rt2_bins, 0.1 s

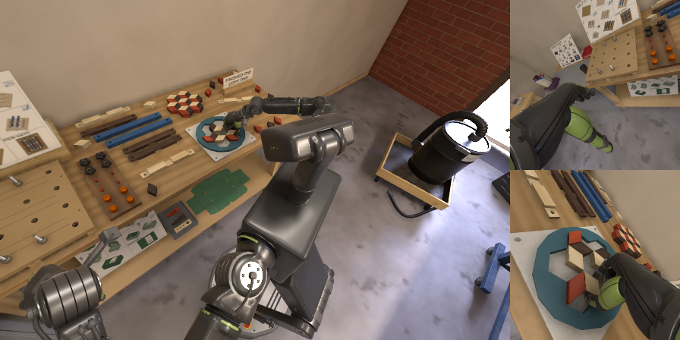R 477 -406 41, 1 -1 -100, 97 22 1, 20, tips 15 23 124, 15 71 125, 7 45 63, -11 43 56, -22 42 51. L 332 428 284, 1 1 -100, -97 -26 -1, 96, tips 15 12 123, 21 -106 124, 4 -106 125, -13 -107 122, -28 -104 102. Base. Camera 11 356 889, 22 -58 -79, -85 -51 14

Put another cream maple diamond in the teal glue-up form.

0 128 128 128 128 128 128 178 128 126 128 128 130 128 128 128 130 128 127 130 128 126 130 128 128 128 128 128 128 0 128 128 128 128 128 128 128 128 128 128 128 128 128 128 128 128 128 128
